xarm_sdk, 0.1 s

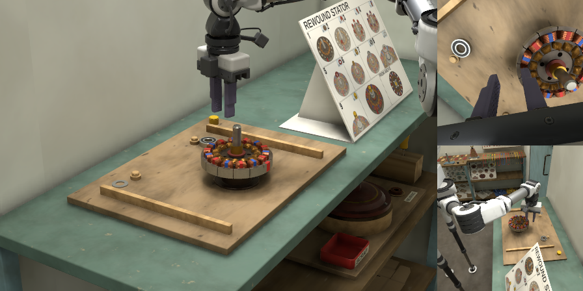R 704 -49 139, 0 0 -100, -94 33 0, 30. Base. Camera -21 1125 656, 49 -78 -40, -85 -53 0
arm.set_servo_cartesian([703.7, -49.4, 139.3, 179.8, 0.1, -109.4])
arm.set_gripper_position(236)
base.move(0.0, 0.0, 0.0)

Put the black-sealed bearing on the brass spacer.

arm.set_servo_cartesian([739.2, -79.8, 106.3, 180.2, 0.3, -125.4])
arm.set_gripper_position(413)
